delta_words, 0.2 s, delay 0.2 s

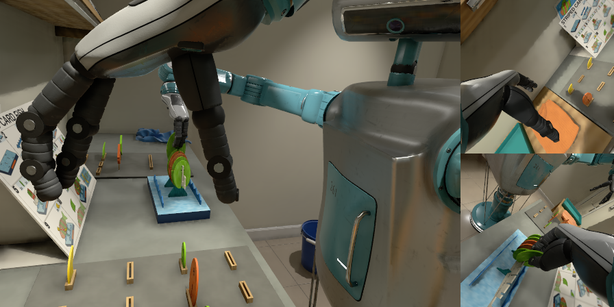R -136 218 826, -6 100 6, 38 8 -92, 0, tips 15 39 124, 24 53 126, 6 55 125. L -53 81 192, 0 100 0, 100 0 4, 96, tips 15 12 123, 21 -106 124, 4 -106 125. Base. Camera 399, 3 28 96, 100 -9 0

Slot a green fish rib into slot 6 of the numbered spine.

R down 2 tipaway 0t500499500i500500501m500499500 L right 0 B500500500
